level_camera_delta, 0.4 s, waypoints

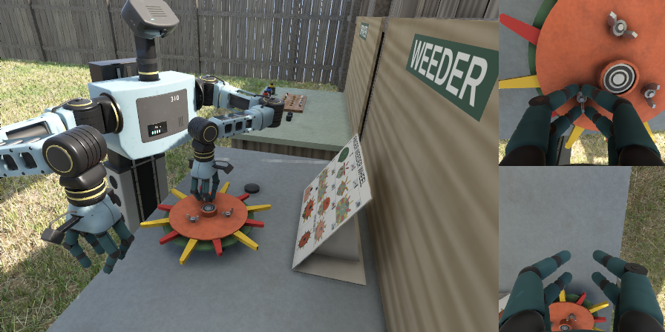R -264 421 418, 1 100 -2, -97 1 26, 30, tips 19 -23 131, 19 23 131, -19 23 131, -19 -23 131. L -122 520 788, 0 100 0, -33 0 -94, 2, tips 19 7 129, 19 -11 132, -19 -7 131, -19 11 132. Base. Camera 619, 1 46 89, 100 -3 0

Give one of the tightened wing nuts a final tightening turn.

R500500500500500500499t500500500i500500500m500499500r500500500 L500501500500500500514t500509501i500494499m500491500r500505500 B500500500
